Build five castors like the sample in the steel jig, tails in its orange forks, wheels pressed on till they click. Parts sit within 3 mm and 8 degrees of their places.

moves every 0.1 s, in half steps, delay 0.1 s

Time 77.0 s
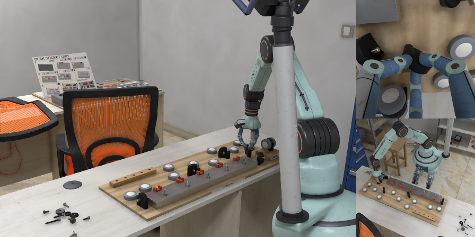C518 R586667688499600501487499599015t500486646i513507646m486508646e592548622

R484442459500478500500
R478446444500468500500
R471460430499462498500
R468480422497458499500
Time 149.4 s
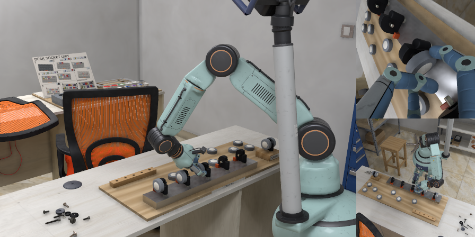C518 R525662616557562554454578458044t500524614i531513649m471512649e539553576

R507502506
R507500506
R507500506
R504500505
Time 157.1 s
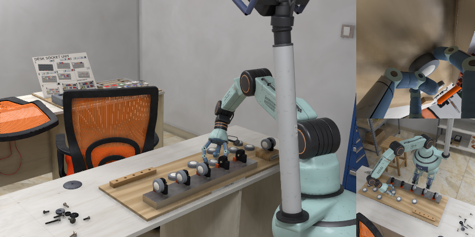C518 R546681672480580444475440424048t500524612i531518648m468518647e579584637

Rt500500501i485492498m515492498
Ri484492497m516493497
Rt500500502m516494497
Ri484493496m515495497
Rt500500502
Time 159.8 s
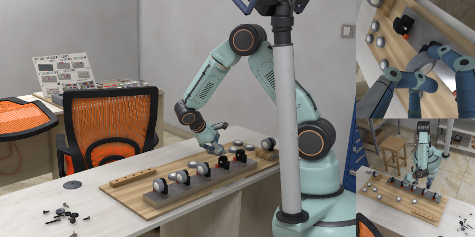C518 R545650636556568548452573452042t500524615i530512649m471514649e558539585

R501542493
R501532497502500499500
R500522500
hold
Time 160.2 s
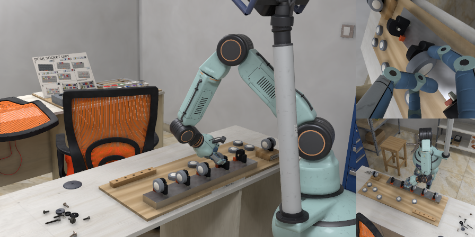C518 R545658633559560554455580460042t500524615i530512649m471514649e549546586

hold
hold
R503508501498502501500
R504516505497504503500
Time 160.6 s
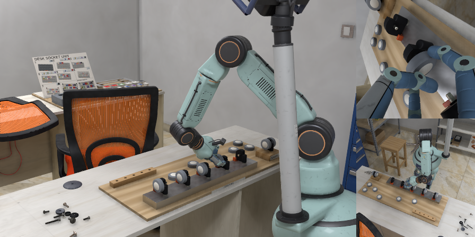C518 R545660634559560554455580460042t500524615i530512649m471514649e549547586

R504516505
R504510505498502501500
R505504507
R507500506
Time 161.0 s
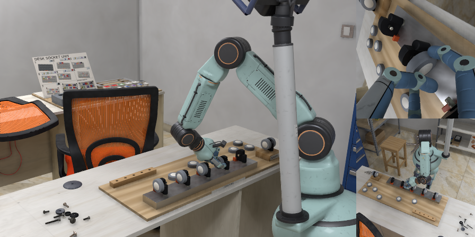C518 R546663634560562551453579460042t500524615i530512649m471514649e548548588

R507500506
R507500506
hold
R501500502
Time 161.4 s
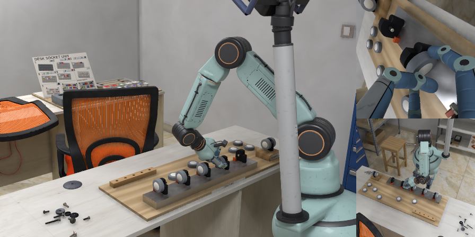C518 R548663636560562551453579460042t500524615i530512649m471514649e549548589

hold
hold
hold
R503500503
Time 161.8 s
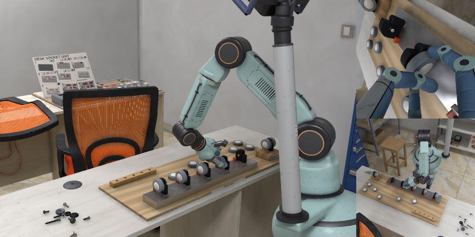C518 R548663636560562551453579460042t500524615i530512649m471514649e549548589

R508500508
R510500509
R509500507
R508500508
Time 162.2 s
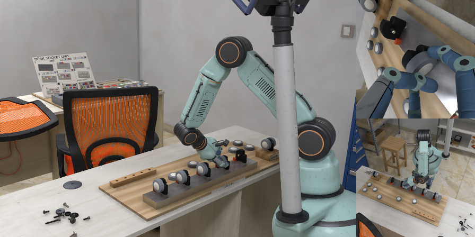C518 R549663637560562551453579460042t500524615i529511649m471513649e550548590

R507500506
R503502501
R497504497500502500500
R493502494
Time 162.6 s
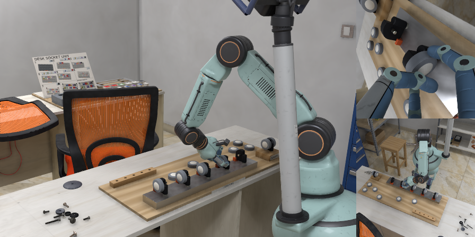C518 R549663637559562551453578460042t500524615i530511649m472513649e550547590

R493500494502502499500
R498500496
R503500501
hold
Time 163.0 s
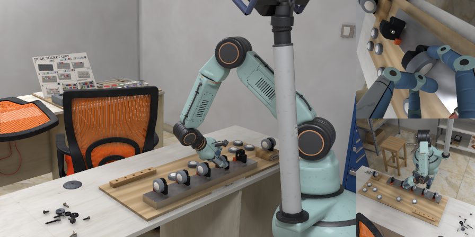C518 R549663637560562551452579461042t500524615i530511649m471513649e549548589

hold
hold
Ri514508500m486508500
Ri516509500m484509500
Ri516509500m484509500
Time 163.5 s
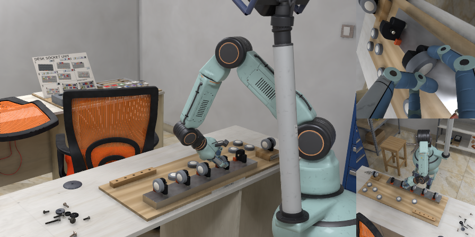C518 R549663637560562551452579461044t500524615i531512649m470514649e549548590

Ri508507499m491506499
Ri499503498m501502498
Ri495502498m504500498
Rt500500496m505499498
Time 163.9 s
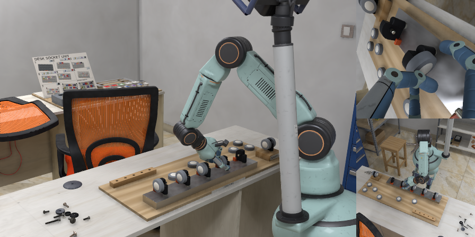C518 R549663637560562551452579461066t500524615i544521649m456523649e549548589

Ri497501499
hold
hold
R500494500t500500499
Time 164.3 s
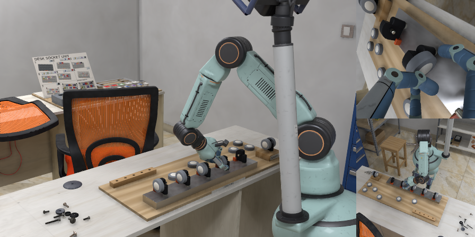C518 R549663637560562551452579461060t500524611i539522647m461522647e549548589

R500486500
R501474502t500500501
R503464507499500503500
R510456522498502512500
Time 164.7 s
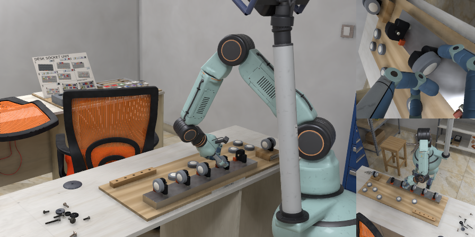C518 R549658637560562551452579461060t500524611i539522647m461522647e551546589

R517452538496504521500t500500502
R525456561494506531500
R533466580489510540500t500500502
R539478590485514546500t500500502
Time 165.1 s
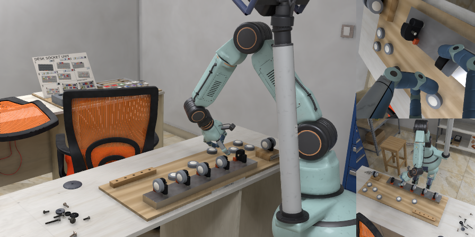C518 R553649648549574546437566460060t500524613i539522647m461522647e564536589

R541486598482514549500
R541492600480514550500
R543494603480516550500t500500498
R544496605480518550500t500500497
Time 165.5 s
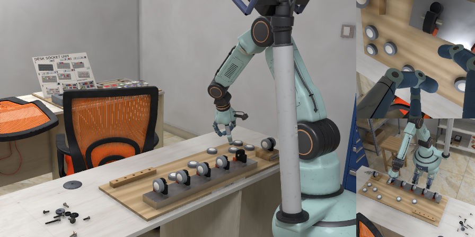C518 R561647669522593529413532462060t500524615i539522647m461522647e579531594

R543498603482518549500
R542500602483516547500
R544500601486516548500
R542502602488518547500
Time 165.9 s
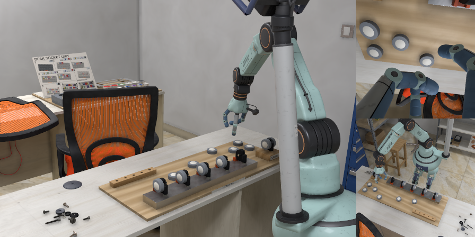C518 R570647691490598515404494472060t500524612i539522647m461522647e589537608

R541504598489518544500t500500501
R537514589487516541500
R533526580486512539500t500500502
R526544565488510532500t500500502
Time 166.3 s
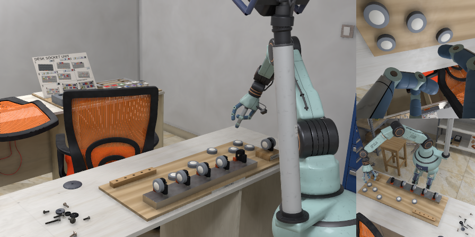C518 R578648712461592509408462487060t500524613i539522647m461522647e600552626

R520560550489508524500
R515572539491506519500
R512578532492506517500t500500498
R509574526493504514500t500500497
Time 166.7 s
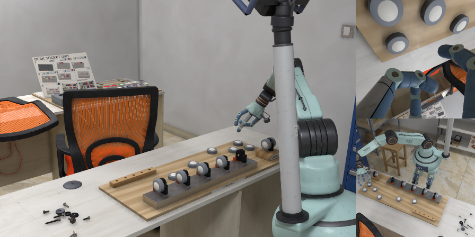C518 R583661723446584504416446495060t500524614i539522647m461522647e609574640

R510562522494502511500
R506544515494502507500
R502526510497502503500
R501512506499502503500t500500501
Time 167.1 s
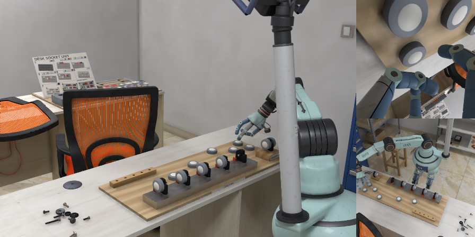C518 R584672728440580501420440499060t500524611i539522647m461522647e613593645

Rt500500502
hold
Rt500500502
R500502500
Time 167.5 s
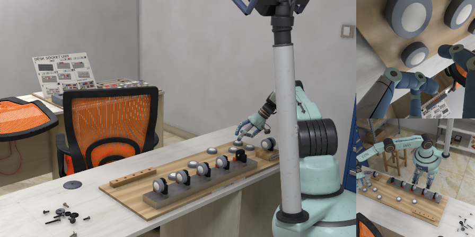C518 R584673728440580501420440500060t500524613i539522647m461522647e614596646

R498508501
R498516501t500500498
R497524499
R497530499
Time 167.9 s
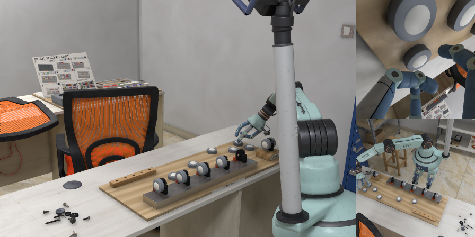C518 R584676728440580501420440500060t500524613i539522647m461522647e614598646

R500526500
R500518500
Rt500500501
R500502500
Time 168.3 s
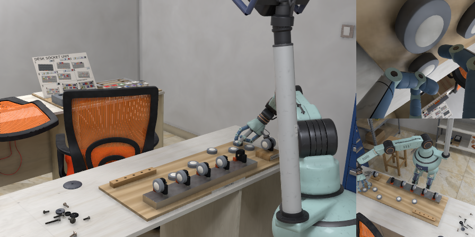C518 R584681728440580501420440500060t500524612i539522647m461522647e614602646

Rt500500502
hold
Ri491494500m509495500
Rt500500498i487492501m513493501
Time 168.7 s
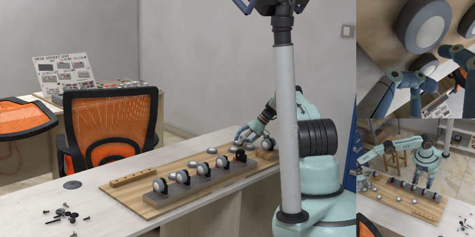C518 R584681728440580501420440500060t500524614i539522647m461522647e614602646

Ri487492500m513493500
Ri487493500m513493500
Ri484492498m515492498
Rm515493498
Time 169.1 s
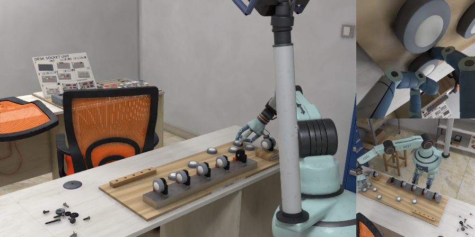C518 R584680728439580501420439500046t500524612i531517649m470516649e614602646

Rt500500501m515494497
Rm515496497
Rt500500502
Ri484494496
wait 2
R500500500
R500490500
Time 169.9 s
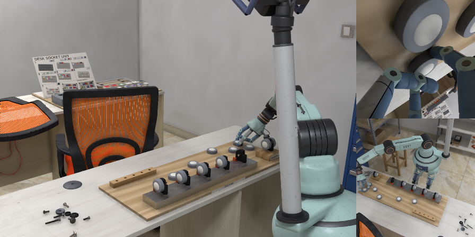C518 R584680728439579501421439500045t500524614i531515650m470515650e614602646

R497472493505498496500
R495454483509496490500
R490436467510494483500
R489424455514494477500
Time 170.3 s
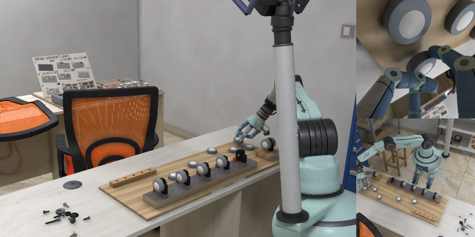C518 R583673726443582504418443496044t500524615i530512649m470514650e612591645

R486418443520492470500
R482416434520488465500
R480420430519486463500
R480432428516486462500
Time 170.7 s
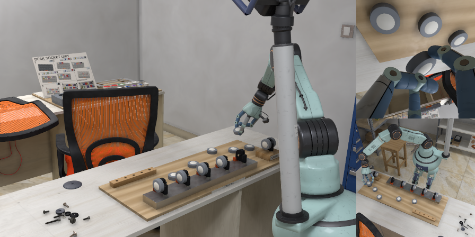C518 R580655713462592514408465483044t500524614i530512649m470514650e603559632

R476448421515482459500
R472464412513480455500
R471480404510478452500
R470494397508478448500
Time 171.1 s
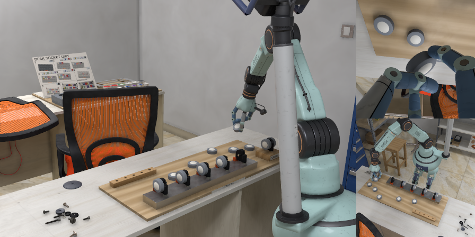C518 R576646695490597522405497469044t500524614i530512649m470514650e593539612

R470500397511478445500
R469502398516480441500
R469504400520480437500
R471504404525482437500
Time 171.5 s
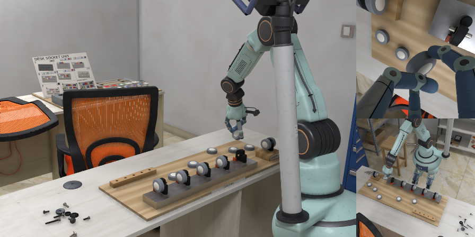C518 R571646672526591533419539456044t500524615i530512649m470514650e585530596

R473508418525484441500
R476518430523488447500
R483532451516492461500
R490542467510496474500
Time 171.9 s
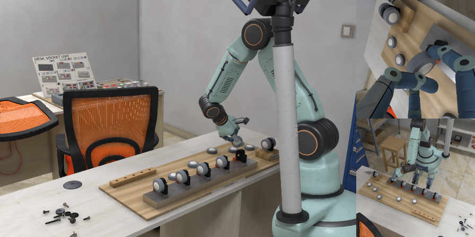C518 R567648655554567551447574459044t500524614i530512649m470514650e571533591

R497548484505498487500
R498546495500500496500
R500534500
R500522500
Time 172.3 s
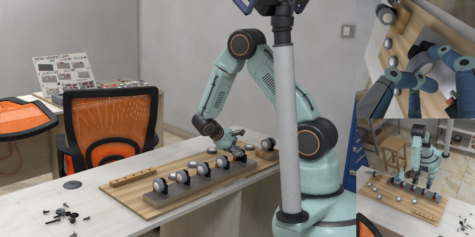C518 R566658652560560554455580461044t500524615i530512649m470514650e560542595

R502510499
hold
R500500500
hold
hold
